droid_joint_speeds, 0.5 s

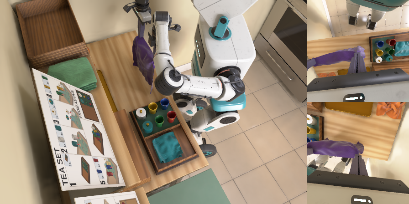R joints 119 47 -96 109 111 -95 42, 415 -193 262, 5 2 -100, 35 -93 0, 2. L joints 115 11 -86 102 -67 94 114, 346 -14 261, 5 2 -100, -36 93 0, 2. Torso joints 282. Base. Camera 437 776 1230, -5 -49 -87, -100 7 3

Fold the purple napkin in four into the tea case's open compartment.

[0.10, 0.01, 0.01, 0.01, 0.08, -0.05, 0.05, 1.00, 0.06, 0.00, 0.06, -0.01, 0.07, 0.06, 0.00, 0.96, 0.002, 0.000, 0.000, 0.000]
